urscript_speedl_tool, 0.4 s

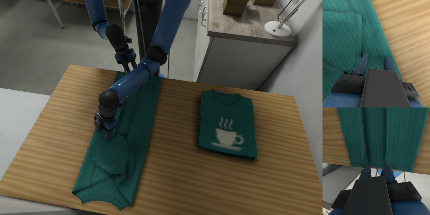R -134 705 645, 28 95 -14, -96 28 2, 36. L -245 751 297, -29 93 -23, -73 -6 68, 48. Base. Camera 787, 3 86 51, 100 -3 0

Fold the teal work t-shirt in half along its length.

speedl(in_tool([0.000, 0.000, 0.000, 0.00, 0.00, 0.00]), a=5) # right
rq_move(158) # right
speedl(in_tool([-0.021, 0.018, -0.053, 0.10, -0.06, -0.13]), a=5) # left
rq_move(124) # left
set_base([0.000, 0.000, 0.000])
